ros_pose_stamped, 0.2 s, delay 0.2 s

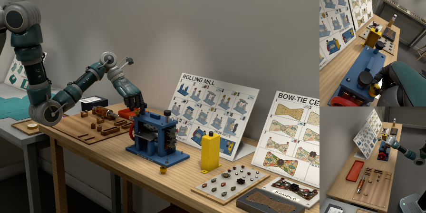R 299 -503 163, 16 -13 -98, -60 -80 1, 26, tips 15 21 124, 16 79 126, 6 43 74, -10 41 66, -22 39 59. Base. Camera -1206 -814 648, 95 13 -29, 14 -99 0
pose: {position: {x: 0.2986, y: -0.5027, z: 0.1625}, orientation: {x: 0.943, y: -0.316, z: 0.096, w: 0.039}}
gripper: {position: 0.0255}
thumb: {thumb_x: 0.0151, thumb_y: 0.0207, thumb_z: 0.1245}
index: {index_x: 0.0156, index_y: 0.0793, index_z: 0.1256}
middle: {middle_x: 0.0059, middle_y: 0.0432, middle_z: 0.0743}
ring: {ring_x: -0.0096, ring_y: 0.0405, ring_z: 0.0658}
little: {little_x: -0.0217, little_y: 0.0389, little_z: 0.0595}
base: {forward: 0.0000, left: 0.0000, turn_left: 0.000}

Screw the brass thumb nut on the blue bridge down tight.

pose: {position: {x: 0.2860, y: -0.4968, z: 0.1621}, orientation: {x: 0.943, y: -0.316, z: 0.096, w: 0.037}}
gripper: {position: 0.0216}
thumb: {thumb_x: 0.0156, thumb_y: 0.0206, thumb_z: 0.1243}
index: {index_x: 0.0145, index_y: 0.0710, index_z: 0.1256}
middle: {middle_x: 0.0058, middle_y: 0.0434, middle_z: 0.0738}
ring: {ring_x: -0.0096, ring_y: 0.0404, ring_z: 0.0653}
little: {little_x: -0.0215, little_y: 0.0389, little_z: 0.0596}
